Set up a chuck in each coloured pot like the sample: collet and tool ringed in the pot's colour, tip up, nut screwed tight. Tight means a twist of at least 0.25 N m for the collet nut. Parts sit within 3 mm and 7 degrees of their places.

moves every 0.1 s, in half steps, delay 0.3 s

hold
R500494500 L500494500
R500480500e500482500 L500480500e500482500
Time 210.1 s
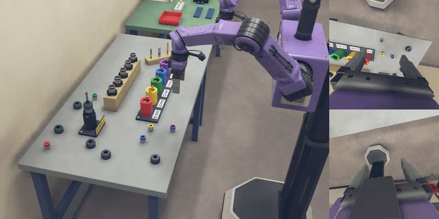C537 R571707661500600500522500597094e640631704 L516717581500600500478500403094e570631525

R500462500e500464500 L500462500e500464500
R500448500e500448500 L500448500e500448500
R502446501e500444500 L503446499e500446500
R502452501e498448499 L503452499e497448501
R500468500e497464501 L500470500e498464499
hold
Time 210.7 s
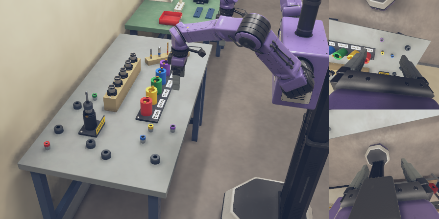C537 R571702661500600500522500597094e640627704 L516712581500600500478500403094e570627524

hold
hold
hold
hold
hold
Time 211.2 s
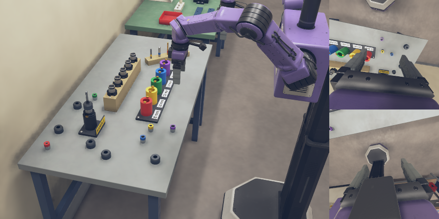C537 R571696661500600500522500597094e640620704 L516706581500600500478500403094e570620525

B502500505
B508500515
B515500531
R494502498 L495502496 B523501546
B529502559
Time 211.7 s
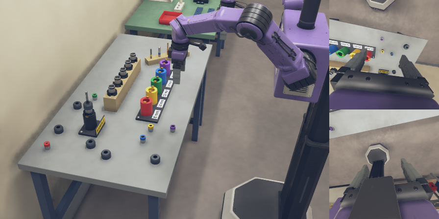C537 R571696661500600500522500598094e640620704 L516706581500600500478500402094e570620524

R494502494 B534502568
R495500494 L497502495 B537502574
B539503579
B540503582
B539503580
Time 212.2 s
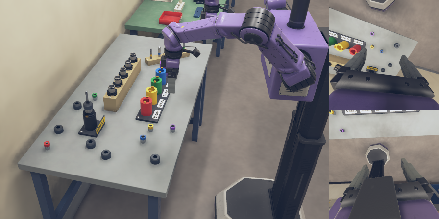C537 R549696649500600500506500600094e610620703 L508706561500600500494500400094e570620514

B537503573
B533502566
B528502555
B522501542
B514501529
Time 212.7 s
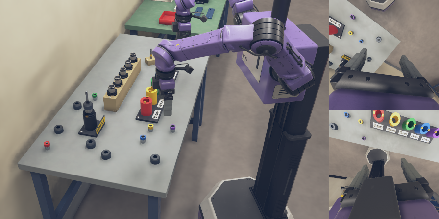C537 R517696621500600500479500598094e562620689 L502706525500600500521500402094e575620497

R505498506 L503496505 B507500513
L502496507
hold
hold
hold
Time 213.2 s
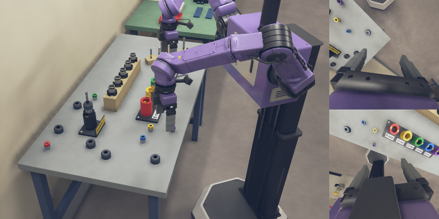C537 R505696604500600500466500594094e540620678 L502706507500600500534500406094e579620489

hold
R483498522e492528527
R465500552e483560555
R445510592e474608590
R431526615e476644604
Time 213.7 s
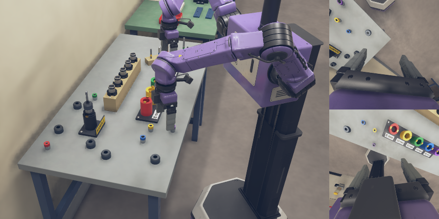C537 R505696605500600500466500594094e540620678 L502706508500600500534500406094e578620489

R425540628e484668600
R425548630502500501492e496672580
R425552628e511652560
R427554628504500501484e522622543
R427558628
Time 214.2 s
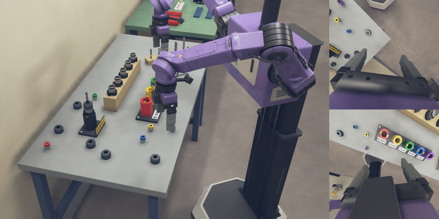C537 R494699622500600499466501594094e536642695 L502705508500600500534500406094e578620489

R427560628502500501489
R426562626
R426564624502500501493
R429568622
R429572621
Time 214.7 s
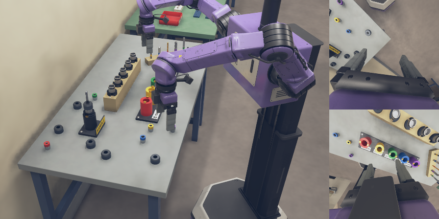C537 R479710649500600499466501594063e540668705 L502705508500600500534500406094e578620489

R430576619
R431580617
R435586610
R440590599
R457584572
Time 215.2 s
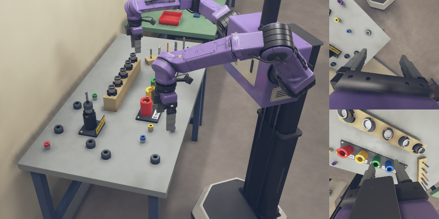C537 R464725675501600499466501594056e541672706 L502705508500600500534500406094e578620489

R471568547
R485544522
hold
R497506501
hold
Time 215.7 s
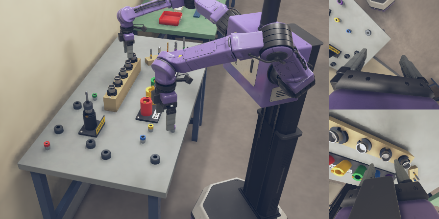C537 R453743693501600500466501594056e533665701 L502706508500600500534500406094e578620489

R500500500
hold
hold
R499528497500500500496
R497556495500500500492
R499570496
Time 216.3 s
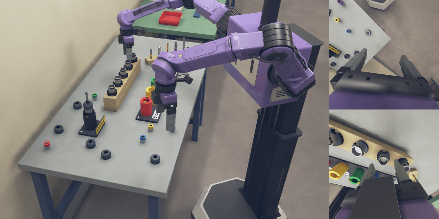C537 R452746695500600500466500594056e532665700 L502705508500600500534500406094e578620489

R499562497
R499540497
R500522500500502500460
R500506500500500500460e502506501
R502502501500500500490
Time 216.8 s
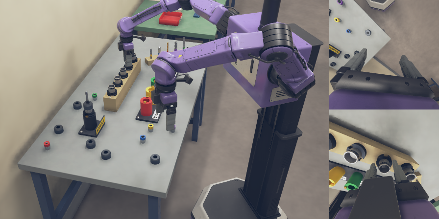C537 R452756694501600500466500594048e528665697 L502706508500600500534500406094e578620489

R502502501500500500490
R500502500500500500490
hold
hold
hold
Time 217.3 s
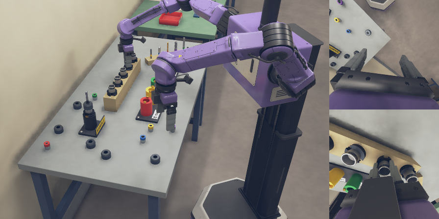C537 R451758694500600500466500594032e527666696 L502706508500600500534500406094e578620489

R500496500500498500500
R500468500500486500500
R500434500500470500500
R500400500500454500500
R510390501500442500500
R545404512500434500500
R583426521500426500500
R615452533497422501500e630650553
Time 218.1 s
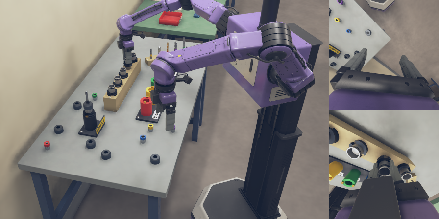C537 R451750694501600500453500588032e530666699 L502706508500600500534500406094e578620489

R632470539497418501500e632658528
R640482547500416500500e630634507
R645488547502416501500e624608492
R641494544503416499500e621590481
R636504542501420498500e618566478
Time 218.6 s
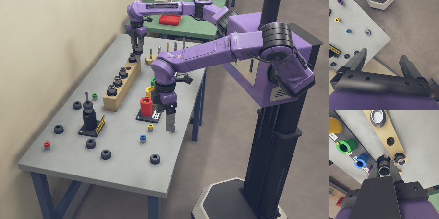C537 R468736699500600499415500552032e551686709 L502705508500600500534500406094e578620489

R609520534501434498500e597544478
R576536525501452498500e575526481
R540552512500472500500e546514487
R515566505e530506492
R504568499500496500500e520498498
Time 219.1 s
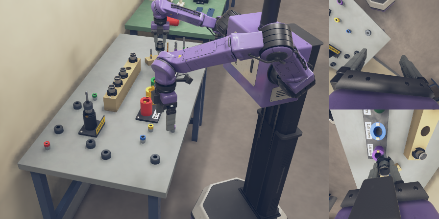C537 R497736708500600500400500496032e577705705 L502706508500600500534500406094e578620489

R501560498e513496500
R503538499e508496500
R502518501e504496501
hold
hold
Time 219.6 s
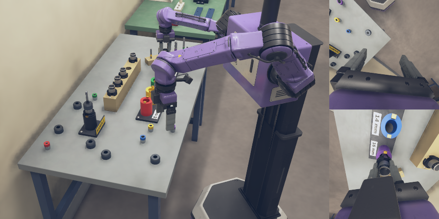C537 R502749710500600500401500483032e584707703 L502705508500600500534500406094e578620489

hold
hold
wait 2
R503496499
hold
hold
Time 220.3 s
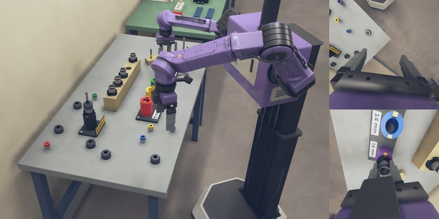C537 R502752710500600500401500484032e585707703 L502705508500600500534500406094e578620489

hold
R501496496500504500500
R502496494500506500500
R502500492
R502506494
R501514498
R500518500e502498501
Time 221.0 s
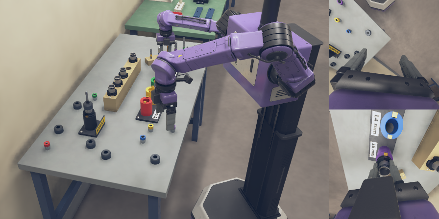C537 R502752709500600500401500486032e585707703 L502705508500600500534500406094e578620489

Re501496503
R502506501
hold
hold
hold
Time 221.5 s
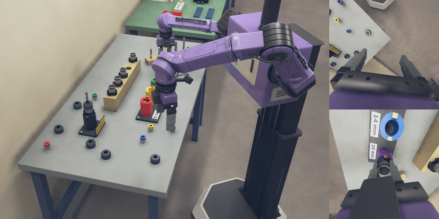C537 R502755709500600500401500486032e585706703 L502706508500600500534500406094e578620489

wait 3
R499504502
R501504504
R503504503
R504502501
R502504501
hold
R500502500
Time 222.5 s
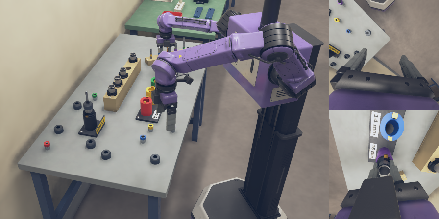C537 R502755709500600500401500486032e586706703 L502706508500600500534500406094e578620489

hold
hold
R498504499
R497504501
R497502503
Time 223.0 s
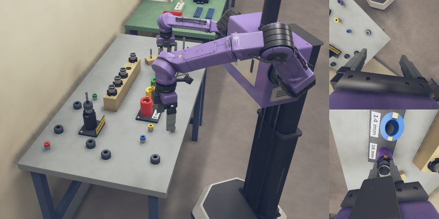C537 R502755708500600500401500486032e586706703 L502706508500600500534500406094e578620489

R498502506
hold
hold
R500504506
R502502507
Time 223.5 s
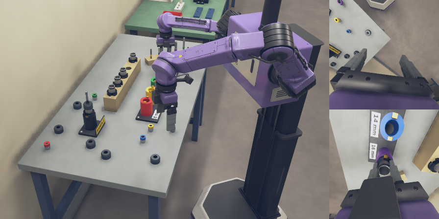C537 R502755708500600500401500486032e585706704 L503705508500600500534500406094e578620489

hold
R503504505
R505504506
R505504504
R507502504
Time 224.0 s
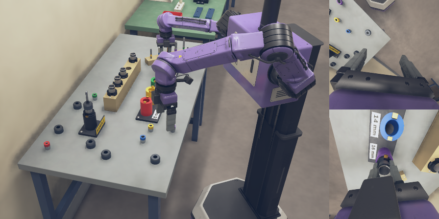C537 R502755709500600499401500486032e585706703 L502706508500600500534500406094e578620489

R506502502
R506504502
R504504499 L501498503
hold
R503504497
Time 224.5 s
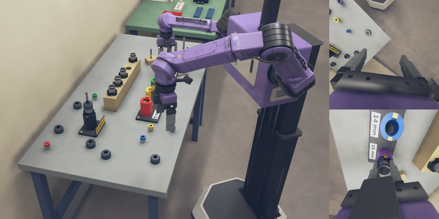C537 R502755709499600500401499486032e586706703 L502706508500600500534500406094e578620489

L502500501
R501502498
R503502499
hold
hold
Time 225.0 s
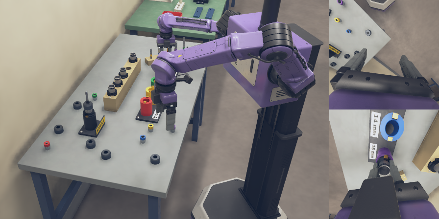C537 R502755708499600501401499486032e586706703 L502706508500600500534500406094e578620490

R502504501
hold
R502502501
hold
R499502502
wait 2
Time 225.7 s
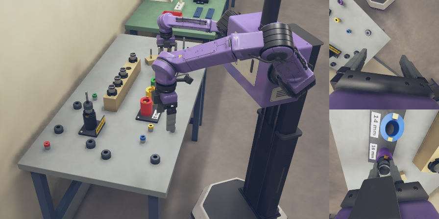C537 R502755708500600500401500486032e586706704 L502706508500600500534500406094e578620489

R496502501
R493502502
R492502504
R494502506
hold
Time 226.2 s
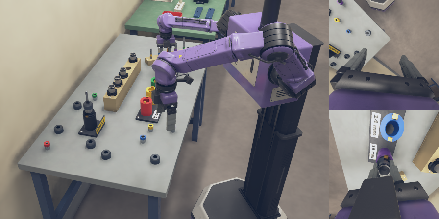C537 R502755708500600500401500486032e586706704 L503706508500600500534500406094e578620489

R497496501
R500498500500500500500
R501500498
R501504498499500497500
R501506498499500497500
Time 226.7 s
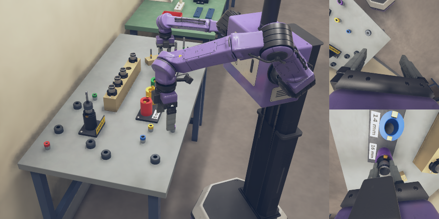C537 R502756709501600500401501486032e585705704 L502705508500600500534500406094e578620489

R501506498497500497500
hold
hold
R501506498498500499500
R500504500
hold
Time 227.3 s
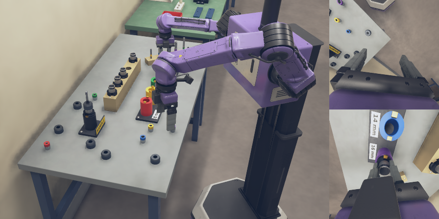C537 R502756709501600499401501486032e584705704 L503705508500600500534500406094e578620489

R498498499500500500500
hold
hold
hold
hold
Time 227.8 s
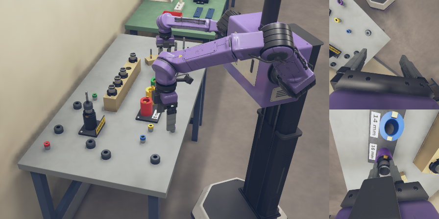C537 R502756709501600498401501486032e585705704 L503706508500600500534500406094e578620489

R498500499500500500516
R498500499499500502500
R500502500
R502496501
R500472500
R496446501500504500500
